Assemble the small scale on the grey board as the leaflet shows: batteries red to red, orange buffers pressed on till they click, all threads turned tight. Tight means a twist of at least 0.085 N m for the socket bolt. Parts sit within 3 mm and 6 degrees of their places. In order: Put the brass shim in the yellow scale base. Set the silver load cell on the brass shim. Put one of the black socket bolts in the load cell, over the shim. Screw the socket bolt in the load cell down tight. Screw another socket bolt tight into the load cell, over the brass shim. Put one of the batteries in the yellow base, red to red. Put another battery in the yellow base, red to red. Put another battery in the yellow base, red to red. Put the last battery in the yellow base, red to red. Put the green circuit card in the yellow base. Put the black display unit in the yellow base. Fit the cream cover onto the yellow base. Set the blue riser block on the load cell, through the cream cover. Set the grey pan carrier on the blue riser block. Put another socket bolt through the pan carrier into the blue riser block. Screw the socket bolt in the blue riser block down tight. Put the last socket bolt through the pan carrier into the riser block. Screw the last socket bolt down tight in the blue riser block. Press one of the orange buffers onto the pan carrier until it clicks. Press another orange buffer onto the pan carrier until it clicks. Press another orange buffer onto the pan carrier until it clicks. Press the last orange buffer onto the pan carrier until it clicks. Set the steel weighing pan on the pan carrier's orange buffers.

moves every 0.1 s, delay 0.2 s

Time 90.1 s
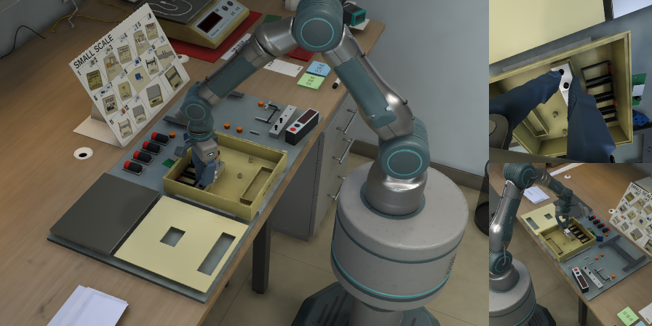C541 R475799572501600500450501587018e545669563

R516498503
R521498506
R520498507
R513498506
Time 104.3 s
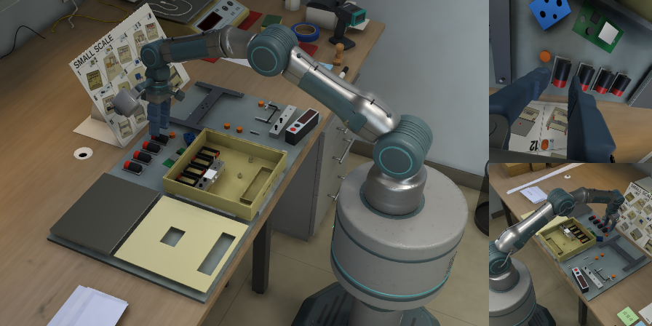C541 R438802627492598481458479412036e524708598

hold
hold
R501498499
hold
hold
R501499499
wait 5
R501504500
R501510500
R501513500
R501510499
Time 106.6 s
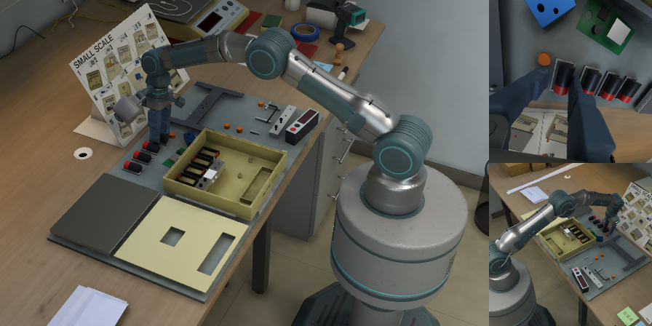C541 R438808627492598481458479412036e523710598

hold
hold
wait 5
R502485497
R504473493500500501500
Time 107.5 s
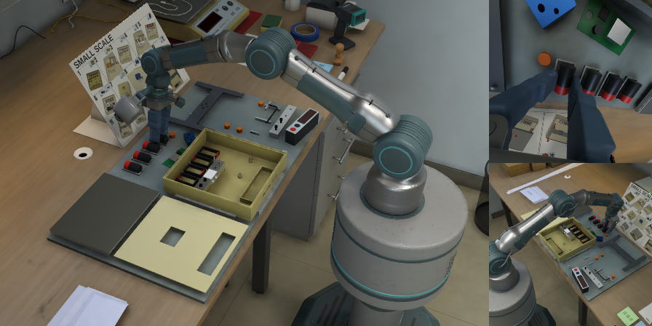C541 R438808627492598481458480412023e523710598

R510467481
R517470469500500502500
R521474460501500502500
R522479456501500502500
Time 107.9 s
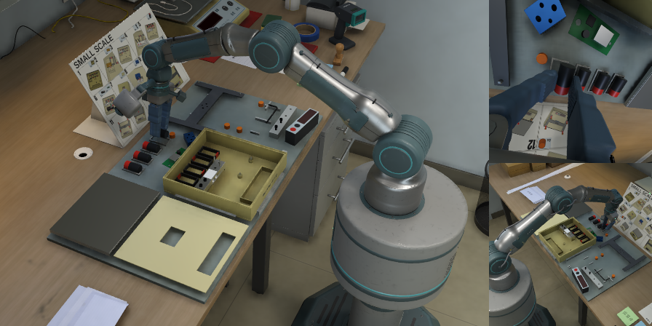C541 R440798622490598482458479412023e528696593

R522482455501500502500
R523482456501500502500
R523481456501499502500
R523483456501499502500
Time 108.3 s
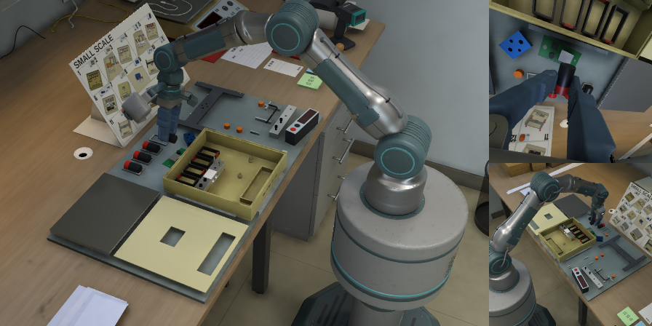C541 R449790604486598484458479411023e538679581

R522490457501500502500
R521501460500500502500
R515517470500500502500
R509530483
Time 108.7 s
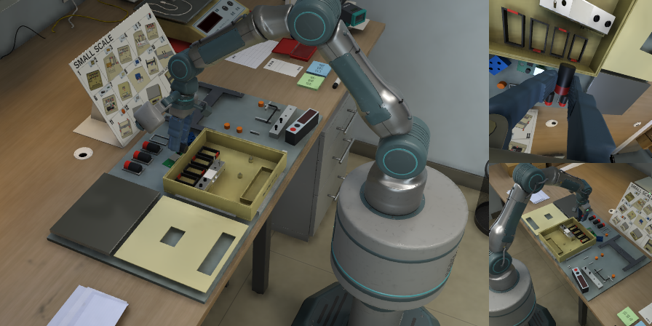C541 R459785585483597486460480411023e548668571

R505532493
R502525498
R501512500
R502503500
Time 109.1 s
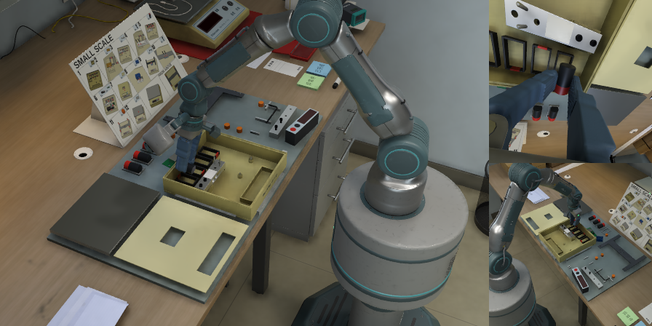C541 R462797579482597486460479411023e544671570

R502498500
R501498500
hold
hold
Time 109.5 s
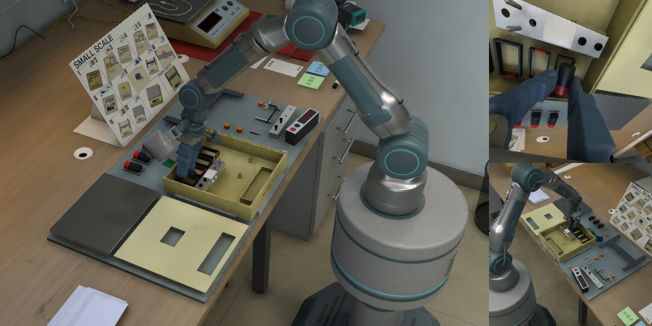C541 R462799579481597486460479411023e543671570

hold
R501499501
hold
hold
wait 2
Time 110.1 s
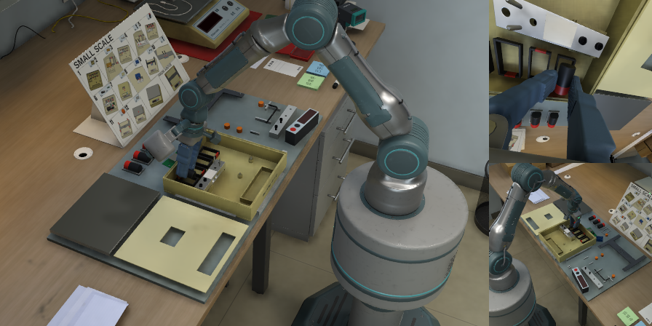C541 R462799579481597486460479411023e543672571

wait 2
R501503500
R501508500500499501500
R503507499
R505502498500500500500
R504500499499500498500
R502503500498500495500
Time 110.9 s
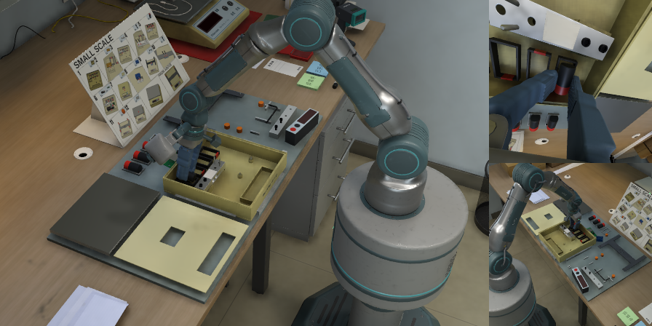C541 R463802579481597486461479410023e542672571

R502505500497500493500
R501505500497500494500
R501503500
R501501500499500499500
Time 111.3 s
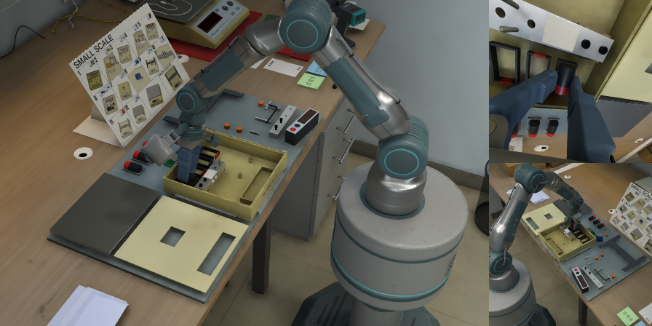C541 R463804579488598483459479411023e539676572

hold
hold
R501500500500500500510
R501500500500500500506
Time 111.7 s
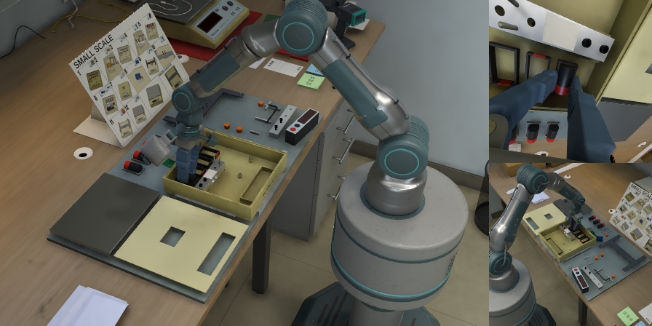C541 R463804579490598482459479411023e538676572

hold
hold
hold
hold
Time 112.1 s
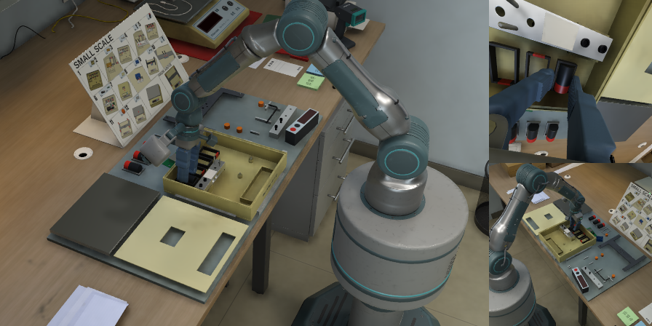C541 R463804579491598482458480411029e538676572

R500487499
R499472499499498501500
R497459501500489501500
R494458504500479500500
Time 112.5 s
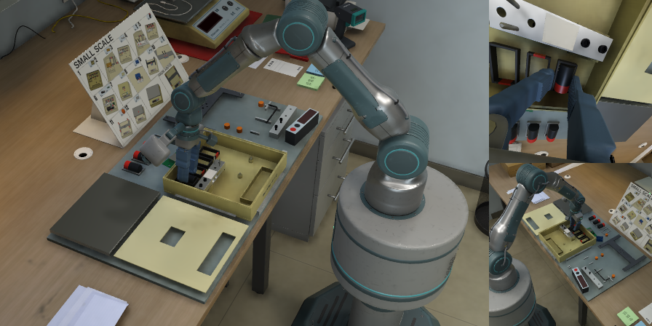C541 R462800578491598482459480411030e540674572

R489469507500470500500
R486483508500464500506
R486494509500461500500
R486498509500461499500
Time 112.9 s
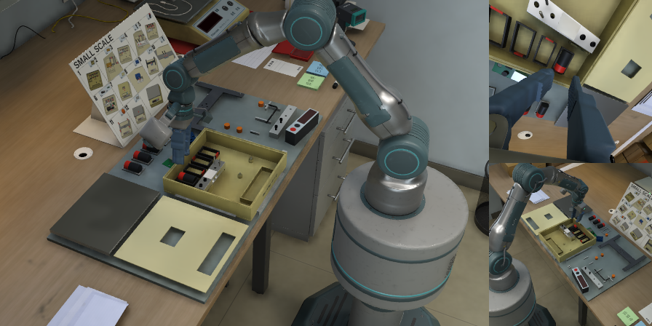C541 R459786580496598480491480403030e540675572

R487501509500461499500
R487503508500462500500
R487504509500462500500
R486504509501462500500
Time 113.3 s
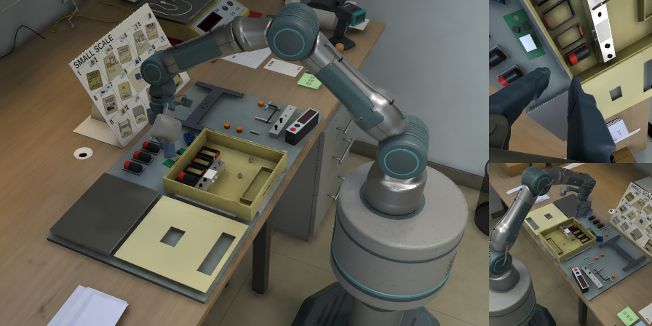C541 R452786584509598481546479414036e530685574

R486505509501461500500
R486505509500461500500
R486505510500462500500
R486505511501462501500
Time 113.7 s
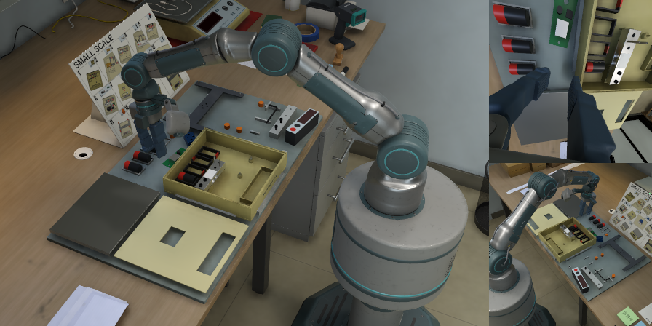C541 R446788588518598489586479453036e522696574

R486505510501462501500
R485505510501462500500
R485505510501461500500
R485505510501461501500
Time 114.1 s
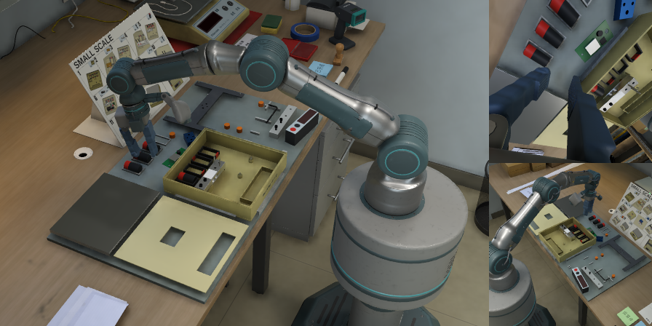C541 R439791592521598500597479507036e516706573

R485504510501462501500
R485505510501462501500
R484508510501462501500
R485511509501464501500
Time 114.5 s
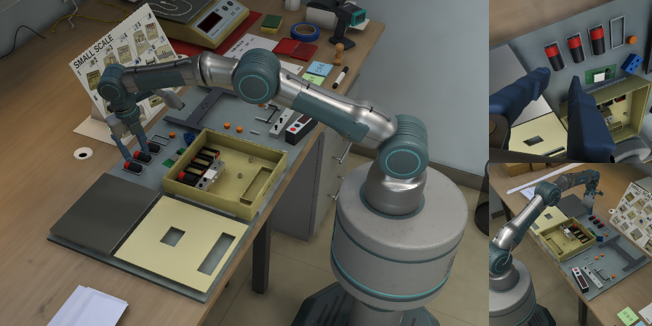C541 R432794596518598511578479559036e513712572

R490516507501474501500
R495518504501485501500
R499512502
hold
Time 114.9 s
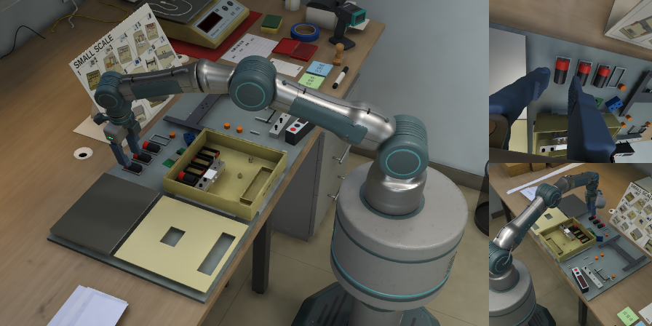C541 R426800600511598518544479587036e511716571

R501498500500500500500
hold
hold
R502498501500500501500
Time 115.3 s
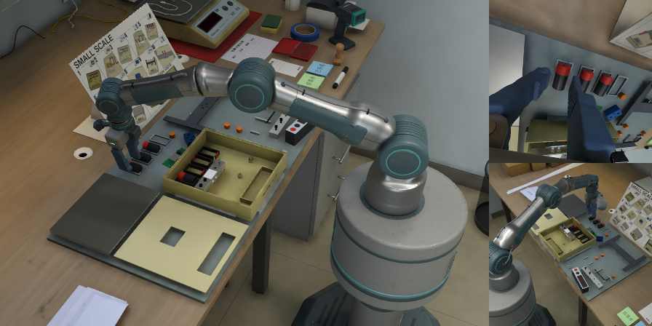C541 R426802600510598519541478589036e511717571

hold
hold
hold
hold
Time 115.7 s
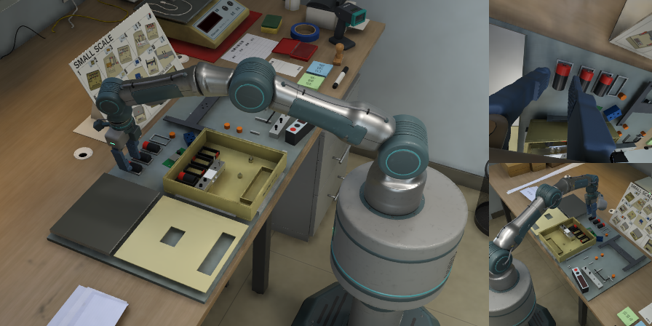C541 R426802600510598519541479589036e511716571

hold
hold
hold
R502498500
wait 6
R502505500
R502510500
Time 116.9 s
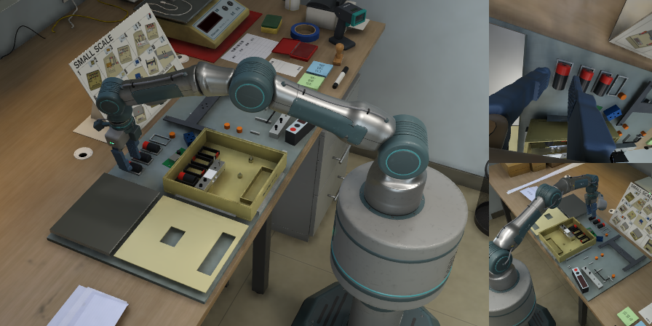C541 R426802600510598519541479589036e511716571

R502512500
R501509500
R502506500
R501503499
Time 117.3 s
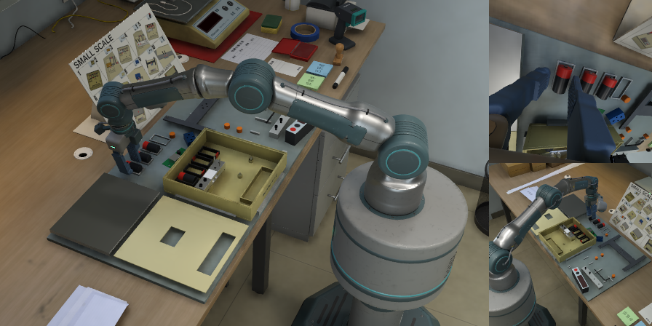C541 R426806600510598519541479589036e510718571

hold
hold
R502499500500500500464
hold
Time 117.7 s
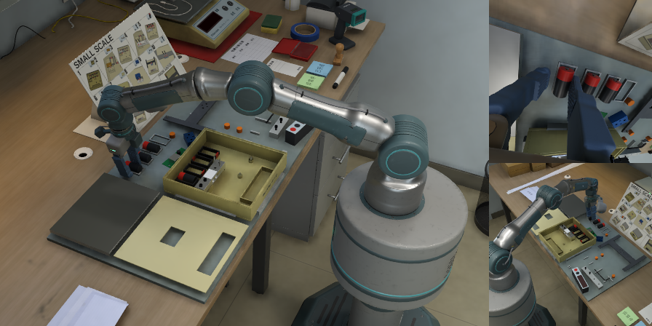C541 R426808599510598519541479589036e510718571

hold
hold
hold
hold
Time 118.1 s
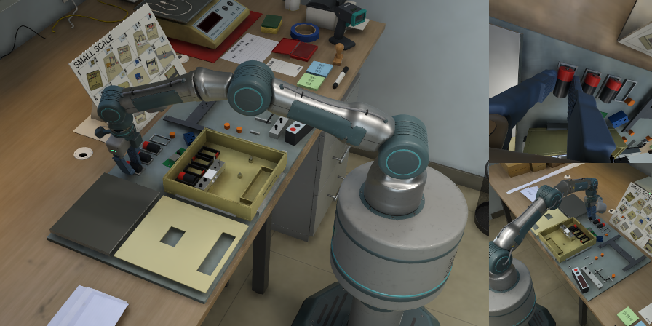C541 R426808599510598519541478589024e510718571

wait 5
R504484500500505500500
R507471499500511501500
R513469498500522501500
R519476497500533501500
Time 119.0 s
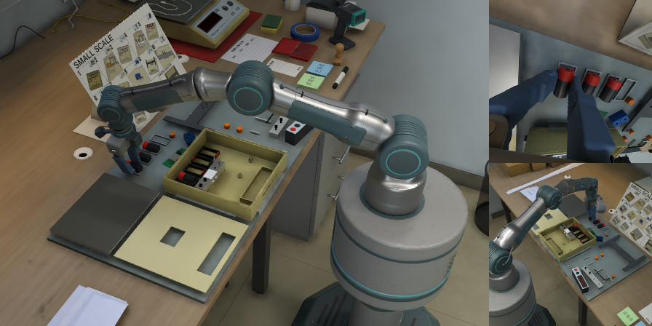C541 R426804599511598519546478586023e511715571

R521484496500538500500
R521487495500538500500
R521490494500538500500
R521490494500538500500
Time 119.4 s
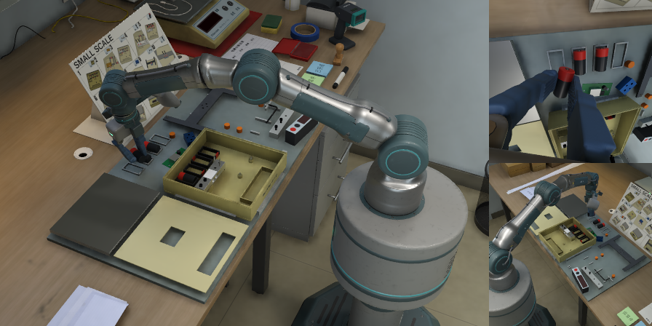C541 R433796598517598513581479555023e514708572

R521490495500538500500
R520491495500538500500
R520491495500538499500
R520490495500538499500
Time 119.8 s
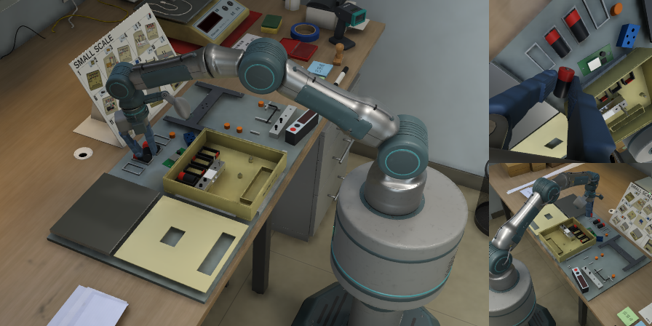C541 R442792595521598504598479502023e519700574

R520490495501538499500
R520490495501538499500
R519491495500538499500
R519490495500538499500
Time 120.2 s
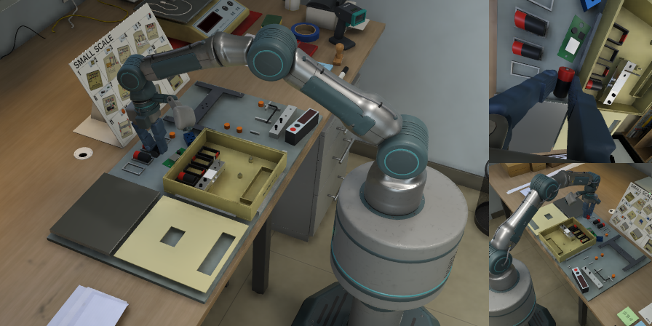C541 R450789593521598494583479449023e525692575

R519490495500538499500
R519491495500538499500
R518493495500538499500
R518495495500538499500
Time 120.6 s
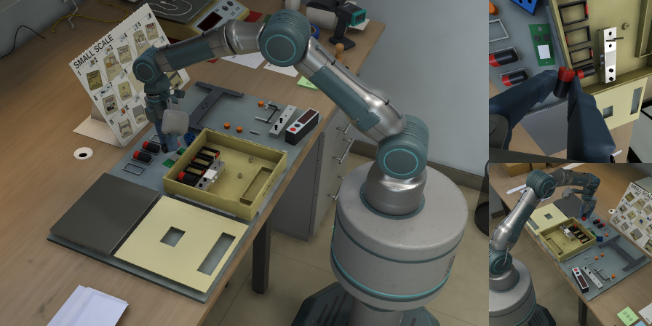C541 R457785591516597484542479412023e533683577

R518499496499538499500
R518505496499537499500
R516518497500533499500
R513529497500527500500
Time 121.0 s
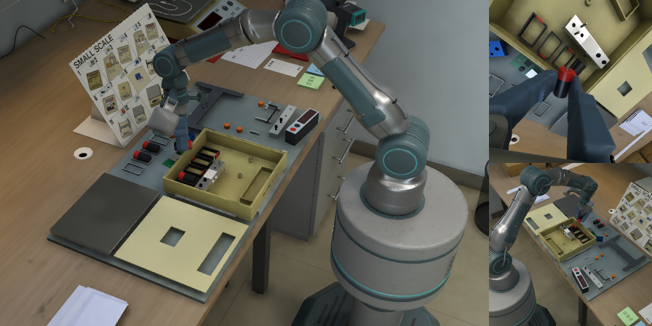C541 R465785589506597477487478403023e541675577

R508531498500516500500
R504525500
R501513500
hold
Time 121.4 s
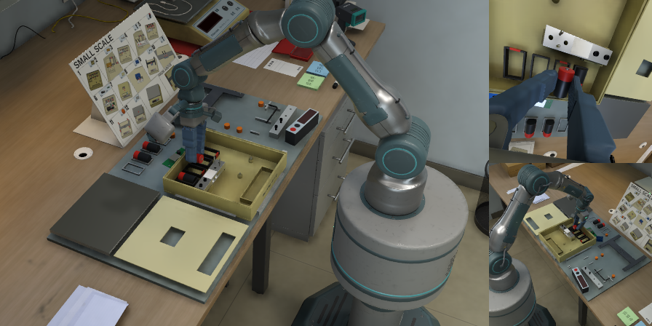C541 R469797588500597476456479413023e541676578

hold
R501499500
R501499500
hold
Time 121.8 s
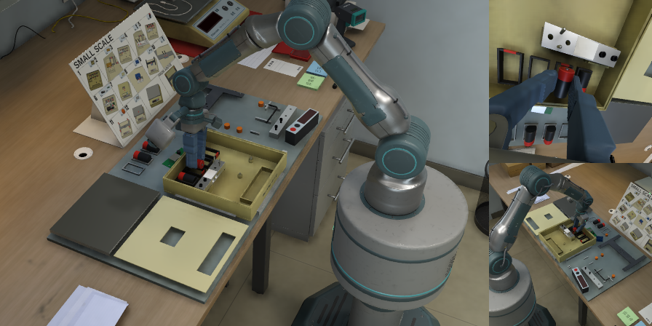C541 R469799588500597477456479413023e540676578

hold
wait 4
R500499499
hold
hold
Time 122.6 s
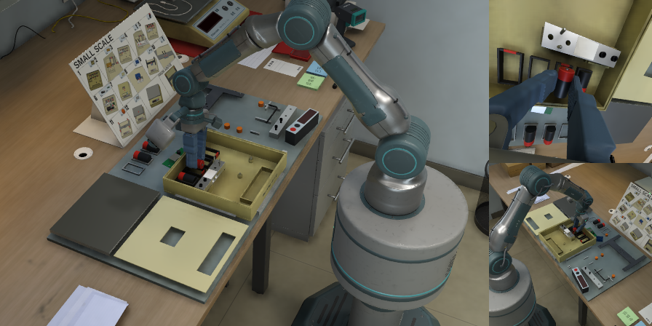C541 R469799588500597477457479412023e540676578

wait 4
R501504500
R501508501500500501500
R499507501
R498502502
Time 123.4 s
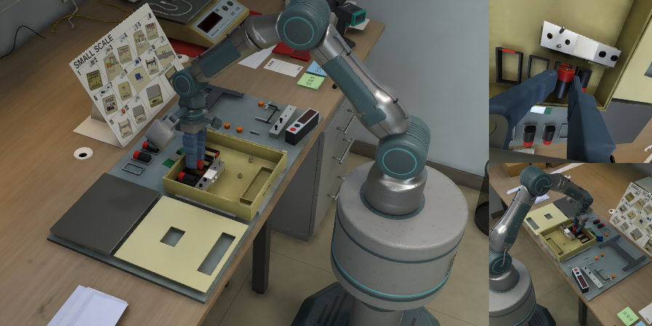C541 R469801588500597477457479412023e539677578

R498501501502500503500
R500503500503500505500
R500504500503500507500
R500504500503500506500
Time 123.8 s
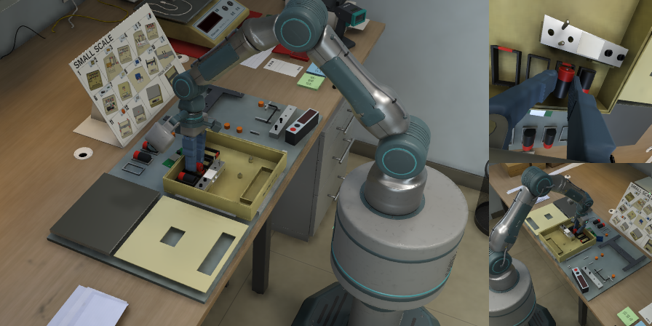C541 R468803588497598478457479412023e539677578

R500501501502500504500
R501500500
hold
hold
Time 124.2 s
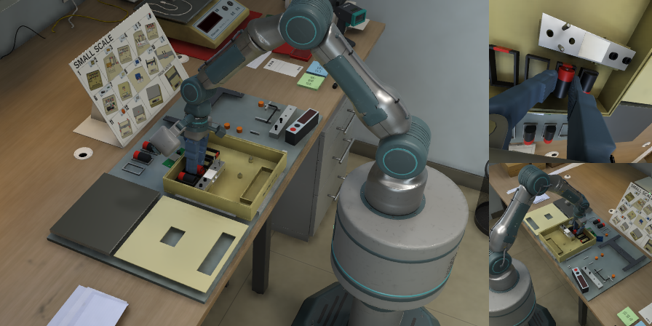C541 R468804588490598481459479411023e541675577

R501500500500500501510
R501500500500500501506
hold
hold
R501501501
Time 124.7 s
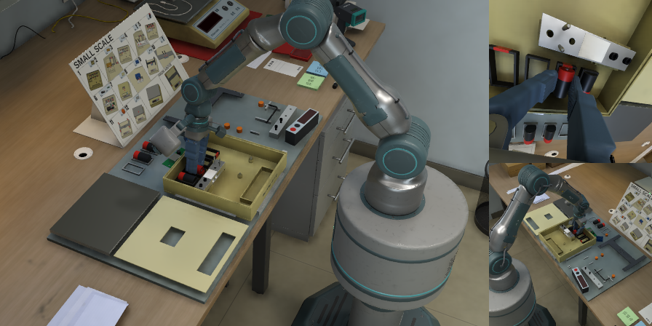C541 R468804588490598481459479411028e541675577

hold
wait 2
R501488500
R500474500
R496461503
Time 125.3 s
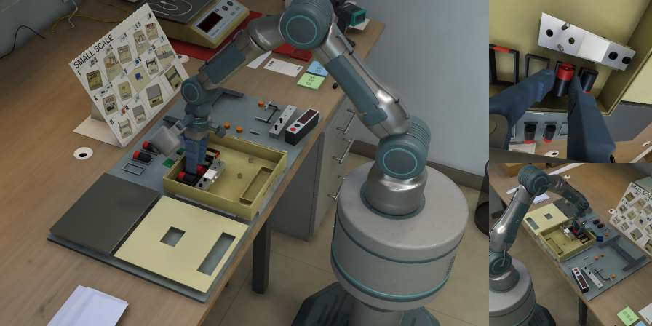C541 R468802588490598482459479411029e542674577

R490458508500500500503
R479470518
R469487526499500499500
R463503530
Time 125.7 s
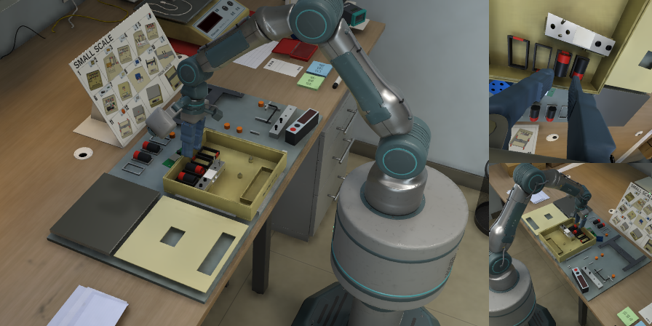C541 R465788590489598482459479411030e546671576

R463511531500501499500
R463514530
R463514529
R465516529
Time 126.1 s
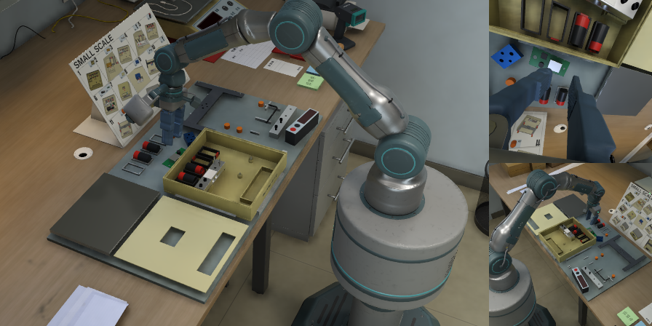C541 R447791605492598481457479412032e533686584

R469518526500501500500
R480520517
R492519507
R499511501
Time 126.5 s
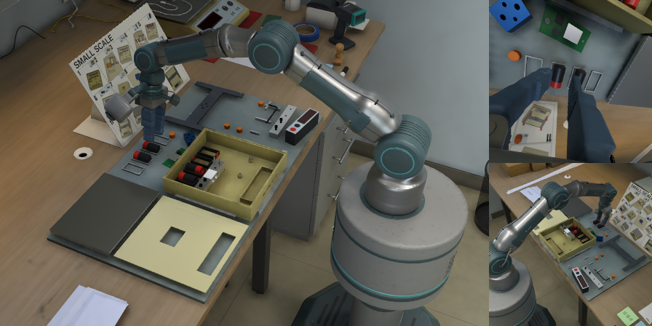C541 R434799615493598481457479412032e522704591

hold
hold
hold
hold
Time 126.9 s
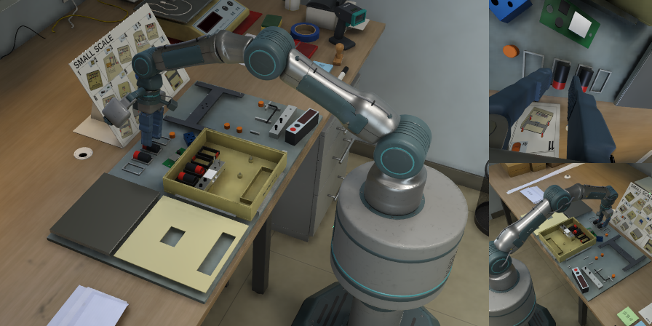C541 R433802615492598481457479412032e522706592

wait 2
R501505500
R502510500501499500500
R502512500
R501509500
R501506500
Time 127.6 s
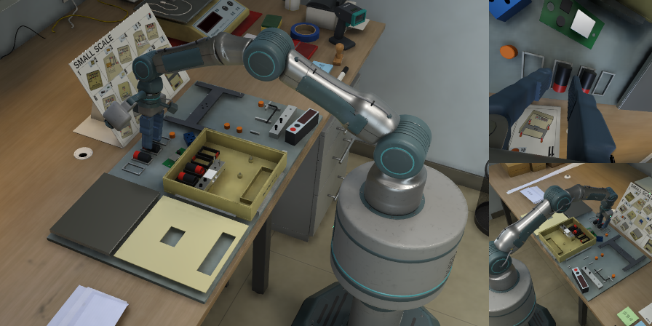C541 R434806615492598482457480412032e521707592

R501503500
hold
R501499500
R501499500500500501468
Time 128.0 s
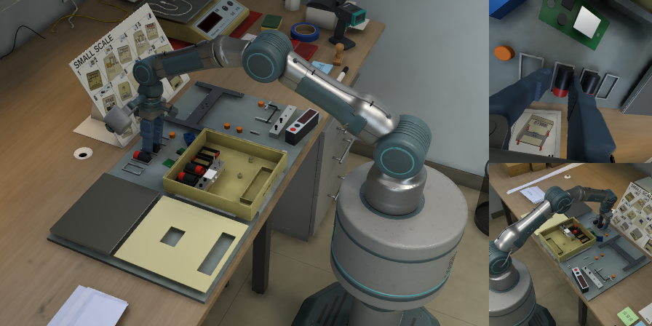C541 R434808616492598482457480412032e520708592

hold
hold
R501498500
hold
hold
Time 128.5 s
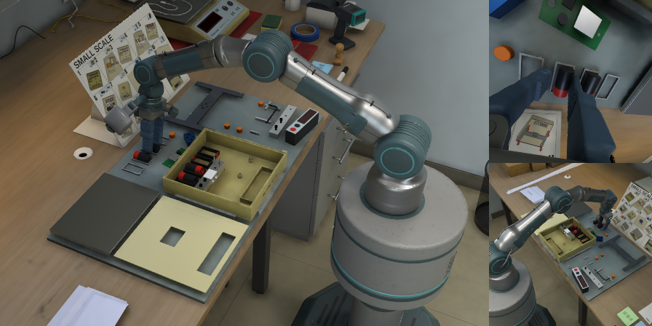C541 R433808616491598482458480412032e521708592

hold
hold
hold
hold
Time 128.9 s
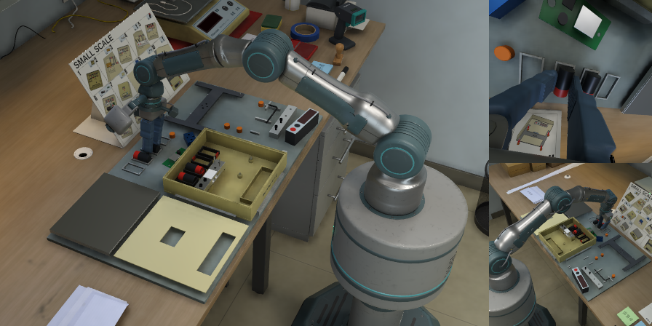C541 R433808616491598482458480412023e521708592

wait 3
R503486499
R507473497
R520466491500500501500
R532470485501500502500
R540473482502500503500
